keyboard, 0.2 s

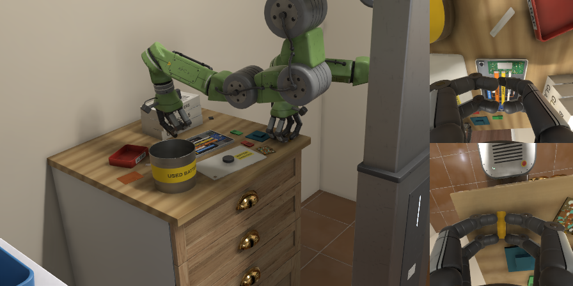R 188 735 1610, 0 100 0, -75 0 -66, 9, tips 18 -12 131, 18 13 131, -18 12 131, -18 -12 131. L -163 657 1528, 10 99 9, -64 0 77, 0, tips 0 0 147, 18 -11 108, -18 -11 108, -18 11 108. Base. Camera 1628, -2 41 91, 100 6 0

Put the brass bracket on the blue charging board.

R> x9 thumb 0 1 -1 index 0 -3 -1 middle 0 -3 -1 ring 0 3 -1
